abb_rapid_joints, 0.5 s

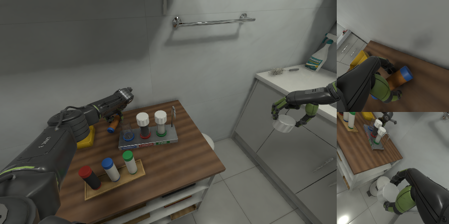R joints 87 45 -71 64 108 -80 -50, 583 -262 255, 0 -1 -100, 36 93 -1, 51, tips 15 14 124, 23 79 125, 7 80 125, -10 43 56, -22 41 51. L joints 67 40 -77 44 43 -88 111, 557 514 23, 0 1 -100, 20 -98 -1, 54, tips 15 -12 124, 24 -81 125, 7 -81 125, -10 -40 66, -21 -39 60. Torso joints 394. Base. Head 19 41. Camera 103 28 610, 71 24 -66, 32 -95 0
T_ROB_R: MoveAbsJ [87.1,44.9,-71.3,63.9,108.3,-80.2,-50.3], vmax, fine, tool0;
T_ROB_R: g_MoveTo 50.7;
T_ROB_R: Set_thumb [15.0,13.7,124.4];
T_ROB_R: Set_index [23.1,79.3,125.4];
T_ROB_R: Set_middle [7.1,79.6,125.3];
T_ROB_R: Set_ring [-10.2,42.7,55.8];
T_ROB_R: Set_little [-21.7,41.5,50.9];
T_ROB_L: MoveAbsJ [66.7,39.5,-76.7,44.0,43.0,-87.9,110.9], vmax, fine, tool0;
T_ROB_L: g_MoveTo 53.7;
T_ROB_L: Set_thumb [14.5,-12.5,124.1];
T_ROB_L: Set_index [24.0,-81.0,125.2];
T_ROB_L: Set_middle [6.6,-81.5,125.0];
T_ROB_L: Set_ring [-9.6,-40.0,65.8];
T_ROB_L: Set_little [-21.3,-38.7,59.6];
Set_torso [394.0];
Set_base [0.0,0.0,0.0];
Set_head [18.9,41.4];

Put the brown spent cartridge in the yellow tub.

T_ROB_R: g_MoveTo 36.1;
T_ROB_R: Set_thumb [15.9,36.7,120.4];
T_ROB_R: Set_index [21.7,68.2,124.2];
T_ROB_R: Set_middle [6.4,67.5,122.6];
T_ROB_R: Set_ring [-10.5,42.1,56.3];
T_ROB_R: Set_little [-21.0,40.6,51.8];
T_ROB_L: MoveAbsJ [66.6,39.6,-76.7,44.2,43.0,-87.9,111.0], vmax, fine, tool0;
T_ROB_L: g_MoveTo 42.7;
T_ROB_L: Set_thumb [14.5,-17.5,124.1];
T_ROB_L: Set_index [24.0,-76.0,125.2];
T_ROB_L: Set_middle [6.6,-76.5,125.0];
T_ROB_L: Set_ring [-9.6,-39.9,65.8];
T_ROB_L: Set_little [-20.9,-39.0,58.9];
Set_base [0.1,0.0,0.0];
Set_head [18.8,41.3];
